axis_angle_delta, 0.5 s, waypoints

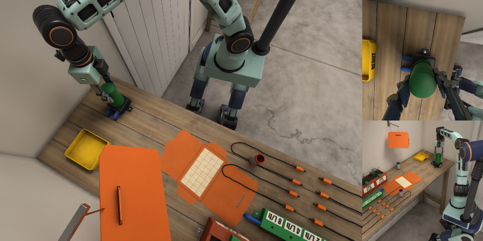R 410 -405 116, 0 0 -100, -97 -25 0, 50. Base. Camera 632 -39 668, -32 -13 -94, -30 95 -3

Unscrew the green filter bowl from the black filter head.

position: 0.1 -0.1 0.3; rotation: -0.05 -0.26 0.97 1.9; gripper: 6.2
base: 0.0 0.0 0.0
